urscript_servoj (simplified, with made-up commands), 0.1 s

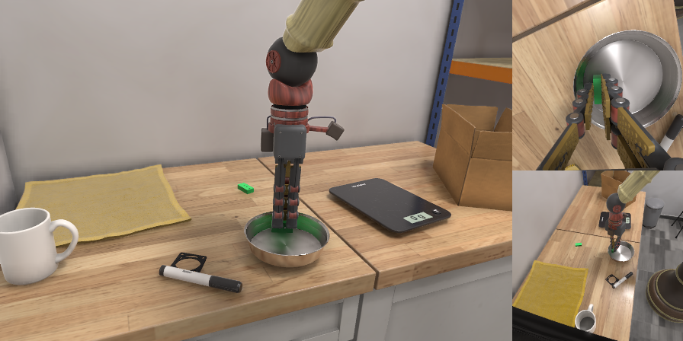R joints -21 38 30 73 2 41 -54, 632 241 48, -5 1 -100, -95 30 5, 10. Torso joints 341. Camera 54 485 390, 88 -28 -37, -30 -95 2
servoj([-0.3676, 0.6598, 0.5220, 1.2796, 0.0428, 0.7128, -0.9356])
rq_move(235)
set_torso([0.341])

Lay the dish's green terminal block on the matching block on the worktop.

servoj([-0.3429, 0.7219, 0.4800, 1.2221, 0.1451, 0.8726, -1.0299])
rq_move(240)
